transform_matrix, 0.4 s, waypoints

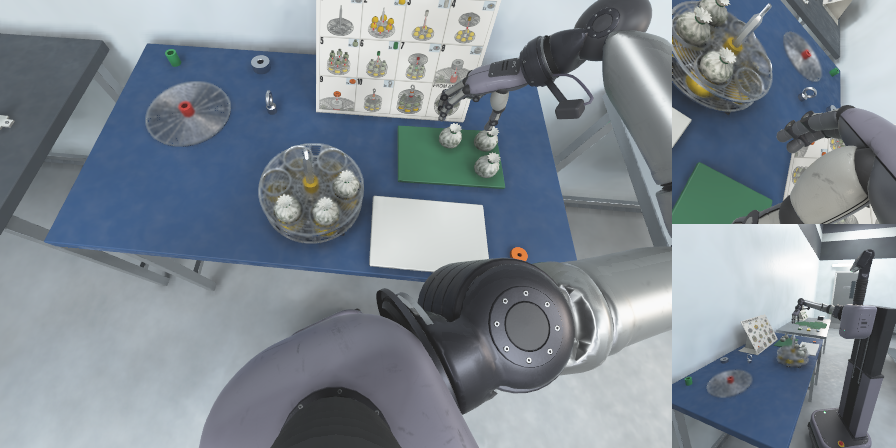R 351 -392 240, 0 0 -100, 70 71 0, 69, tips 13 -2 105, 20 80 105, 6 80 105, -8 34 55. Base. Head -24 67. Camera 103 -26 645, 36 -16 -92, -41 -91 0
matrix: -0.713 0.701 0.002 0.351 0.701 0.713 0.003 -0.392 0.001 0.004 -1.000 0.240; gripper: 0.069; thumb: 0.013 -0.002 0.105; index: 0.020 0.080 0.105; middle: 0.006 0.080 0.105; ring: -0.008 0.034 0.055
base: 0.000 0.000 0.000
head: -0.418 1.171

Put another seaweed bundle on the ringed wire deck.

matrix: -0.602 0.799 -0.006 0.334 0.799 0.602 -0.001 -0.531 0.003 -0.006 -1.000 0.116
